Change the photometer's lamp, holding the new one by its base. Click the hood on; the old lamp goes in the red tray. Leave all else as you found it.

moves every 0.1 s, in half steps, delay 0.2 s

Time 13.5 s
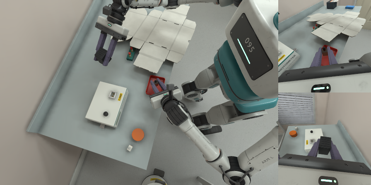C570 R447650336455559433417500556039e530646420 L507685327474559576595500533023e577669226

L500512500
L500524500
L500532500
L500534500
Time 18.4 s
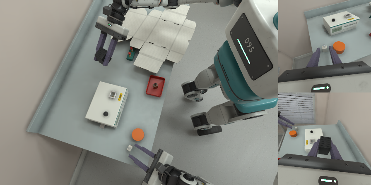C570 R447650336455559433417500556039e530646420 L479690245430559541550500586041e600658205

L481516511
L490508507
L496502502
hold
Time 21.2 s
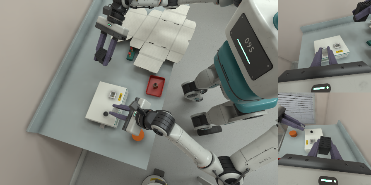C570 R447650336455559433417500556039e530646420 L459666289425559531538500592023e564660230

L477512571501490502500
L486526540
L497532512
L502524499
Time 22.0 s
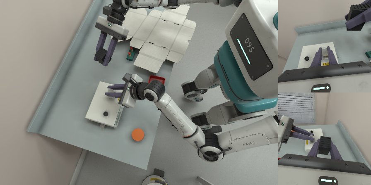C570 R447650336455559433417500556039e530646420 L452671310422558523529500596023e555662248

L500524500
L500528500
L500526500
L500524500
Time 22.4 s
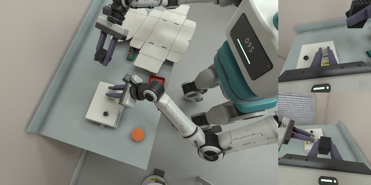C570 R447650336455559433417500556039e530646420 L452674310423559523529500596023e555662248

L500528500499500498500
L500538500499498494500
L502542499498498492500
L502552499
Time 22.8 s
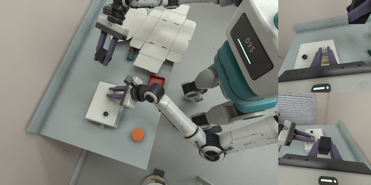C570 R447650336455559433417500556039e530646420 L452677310422558523529500596023e557664248

L502552499497500490500
L502552499
hold
hold
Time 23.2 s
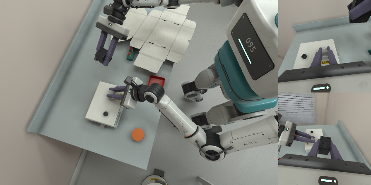C570 R448650336455559433417500556039e530646420 L452678310422558523528500596023e557664248

L502554499
L502550499
L502540499498500492500
L502526499499500494500
L502510499500500496500
L500498500
L500496500499500498500
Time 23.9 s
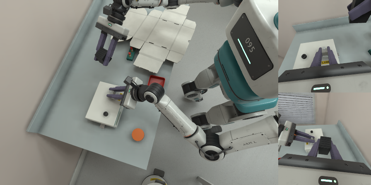C570 R447650336455559433417500556039e530647420 L452678310422558523529500596023e557664248

hold
hold
L502496499500500500521
hold
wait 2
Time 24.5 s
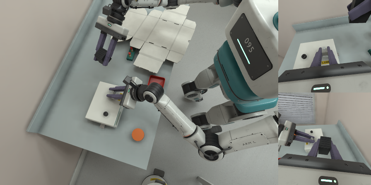C570 R447650336455559433417500556039e530646420 L452678310423559523529500596023e557664248

hold
hold
L500500500
L510492497
R501500497 L519480493
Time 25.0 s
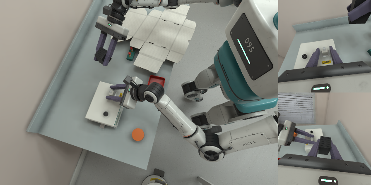C570 R447650336455559433417500556039e530646420 L452677310423559523529500596044e557664248

R503502488500498500500 L535468485
R504506471498494501500 L548456479
R509512445498486501500 L550456460
R512518423500480500500 L543460441499500498500
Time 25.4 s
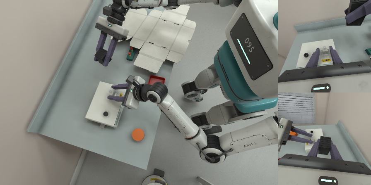C570 R447650335456559433417500555039e530647420 L456673309423559523529500596044e558664245

R514518411500478500500 L537470424500500496500
R515518408499476503500 L533476413
R516520410499476503500 L531478414498500496500
R513518418498478501500 L526480421
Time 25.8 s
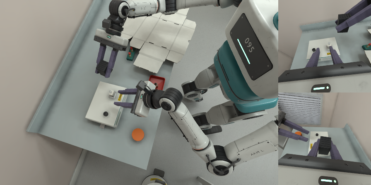C570 R450654320465558427410501543039e527647411 L466664297423560523528500596044e562662235

R508522447498488501500 L519486442
R503524479498496501500 L513492463499500498500
R501516497 L506496484
R501506502 L499498494
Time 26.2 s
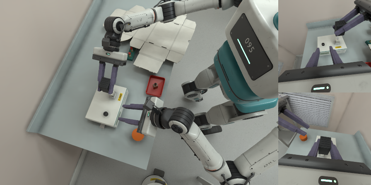C570 R453657304476558422405500530039e524647399 L472660281424561522528500596044e569660223

hold
L500500500
hold
hold
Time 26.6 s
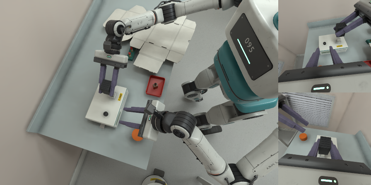C570 R453660303476557421404500529039e524648399 L473659278425562522528500596044e570659221

hold
R498498501
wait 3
R500514500
R500528500502498499500
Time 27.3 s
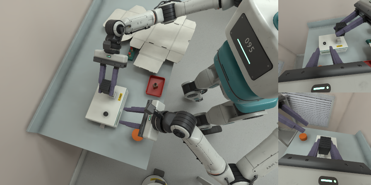C570 R453660303476557422404500529039e524648399 L473659278425562522528500596044e570659221

R500544500
R500552500
R500554500
R500546500
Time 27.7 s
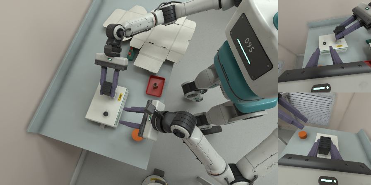C570 R453667303477558422404500528039e525650399 L473659278425562522528500596044e570659221

R502536499e511520495
R500526500
R500524500
R500524500502502499500
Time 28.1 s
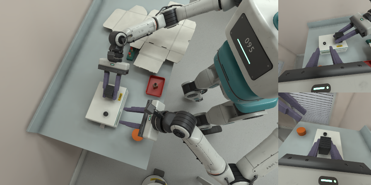C570 R453676303477558422404500528039e527655399 L473659278425562522528500596044e570659221

R501528502504500498500
R501540502505500497500
R501548502
R501556502507500497500
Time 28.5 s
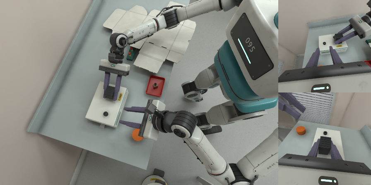C570 R453678303476557422404500529039e528656398 L473659278424562522528500596044e570659221

R501558502
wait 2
R499548503
R498540501505500497500
R500526500504500498500
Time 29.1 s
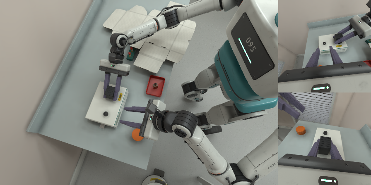C570 R453678303476557422404499529039e528656398 L473659278424562522528500596044e570659221

R500514500
R500504500502500499500
R500498500
R500496500500500500500
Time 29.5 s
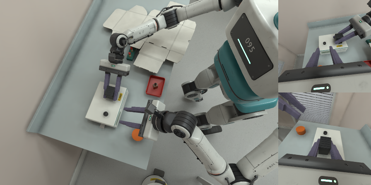C570 R453678303476558422404500529039e528656399 L473659278425562522528500596044e570659221

hold
hold
R500496500500500500525
hold
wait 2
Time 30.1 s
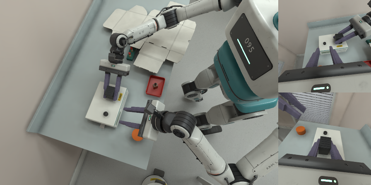C570 R453678303476557422404500529039e528656399 L473659278425562522528500596044e570659221

hold
hold
R501498506
R505490515
R509478529
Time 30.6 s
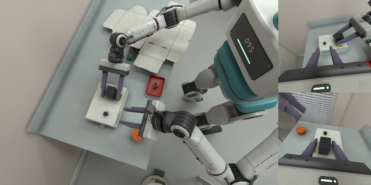C570 R453677303476557422404500529064e528656399 L473659278425562522528500596044e570659221

R516468546
R518458556
R518450556
R516442552
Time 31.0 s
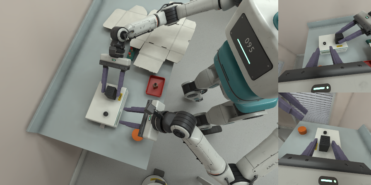C570 R455673309476557422404500529064e529655405 L473659278425562522528500596044e570659221

R516434548
R512440539
R508458525
R504478513e498496501
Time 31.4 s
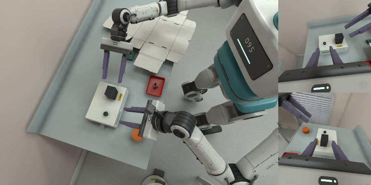C570 R458660321476557422404500529064e530651414 L473659278425562522528500596044e570659221

Re498502496
hold
hold
hold
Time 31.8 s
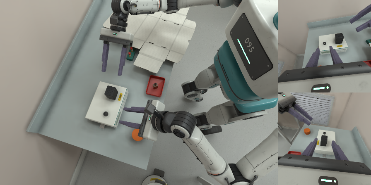C570 R459654325476558422404500529064e530649416 L473659278425562522528500596044e570659221

hold
hold
hold
hold
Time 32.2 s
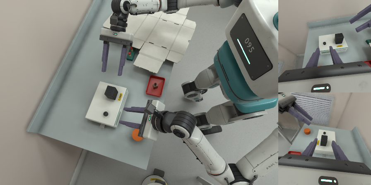C570 R459654325476558422404500529064e530649416 L473659278425562522528500596044e570659221

hold
hold
hold
hold
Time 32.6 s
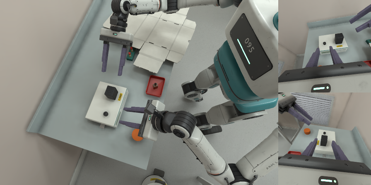C570 R459654325476558422404500529064e530649416 L473659278425562522528500596044e570659221

done
